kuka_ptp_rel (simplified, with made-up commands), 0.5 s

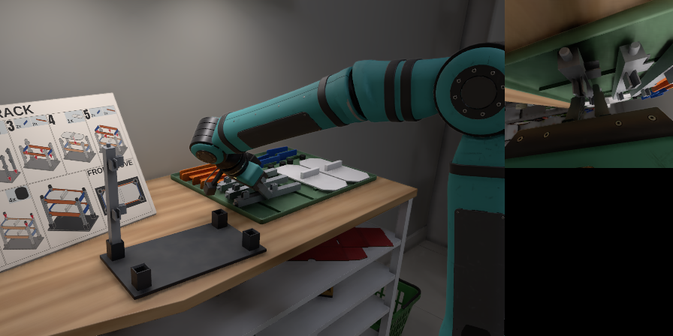R joints 17 4 110 -44 81 115, 563 -313 29, -34 -62 -71, 88 -48 0, 16. Camera 220 653 446, 34 -88 -33, -93 -38 4

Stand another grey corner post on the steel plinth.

PTP_REL {A1 -0.53, A2 -1.30, A3 -2.23, A4 0.85, A5 2.46, A6 -1.94}
GRIP(0.1)
